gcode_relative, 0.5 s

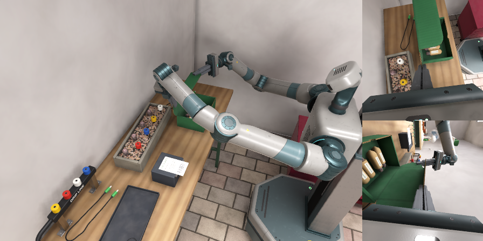R 745 -137 1028, 48 87 -6, 12 0 99, 2. L 781 97 983, 0 -40 -92, -100 1 -1, 2. Base. Camera 383 1037 1769, 27 -70 -66, -94 -35 -1

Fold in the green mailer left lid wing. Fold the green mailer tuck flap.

T1 G91 G1 X1.2 Y0.1 Z-11.2 A-0.6 B-19.4 C0.4 S0.0
T2 G91 G1 X0.0 Y0.0 Z0.0 A0.0 B0.0 C0.0 S0.1
